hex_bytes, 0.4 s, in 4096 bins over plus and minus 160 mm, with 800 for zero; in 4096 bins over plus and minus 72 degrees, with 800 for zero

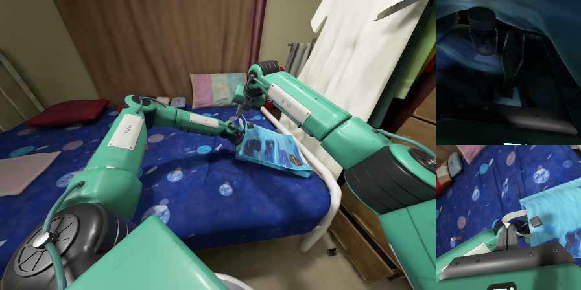R 94 257 594, -21 81 54, 95 30 -9, 2. L 197 487 574, 74 65 -15, -18 -2 -98, 46. Camera 507, 0 59 81, 100 0 0

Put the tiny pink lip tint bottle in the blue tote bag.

7FF8007FD800800800FFB7667FE39380080080095C
